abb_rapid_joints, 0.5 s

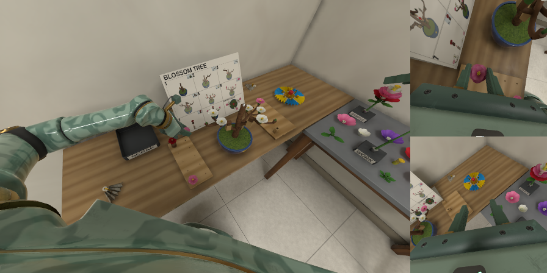R joints 97 67 -77 79 -105 60 -21, 657 -455 349, 73 19 -66, 25 -97 -1, 49. L joints 50 57 -59 120 -144 70 -4, 480 185 126, 40 -38 -83, -69 -73 0, 33. Torso joints 298. Base. Head 14 54. Camera 152 18 583, 56 14 -81, 24 -97 0
T_ROB_R: MoveAbsJ [96.5,67.4,-77.2,78.6,-105.5,60.5,-20.7], vmax, fine, tool0;
T_ROB_R: g_MoveTo 49.0;
T_ROB_L: MoveAbsJ [49.9,56.7,-58.8,120.4,-144.5,69.6,-4.5], vmax, fine, tool0;
T_ROB_L: g_MoveTo 32.6;
Set_torso [298.1];
Set_base [0.0,0.0,0.0];
Set_head [14.2,54.4];

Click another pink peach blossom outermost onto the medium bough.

T_ROB_L: MoveAbsJ [62.7,53.5,-57.6,132.2,-145.8,89.2,1.2], vmax, fine, tool0;
T_ROB_L: g_MoveTo 32.0;
Set_base [0.0,0.1,0.0];
